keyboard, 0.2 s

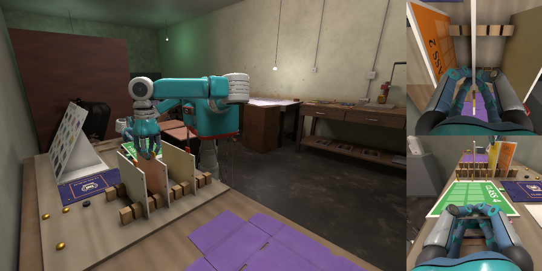R -354 330 954, 62 21 -76, -65 68 -34, 6, tips 0 -8 122, 8 0 123, 0 12 123, -12 0 122. L -181 252 588, -1 100 0, 7 0 100, 3, tips 0 7 122, 10 0 122, 0 -9 123, -8 0 123. Base. Camera 410, 0 30 95, 100 1 0

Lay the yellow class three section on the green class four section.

R> a2 f4 w2 i4 j4 z5 thumb 0 -3 1 index 3 0 1 middle 0 3 1 ring -3 0 1 L> d1 r22 w1 x3
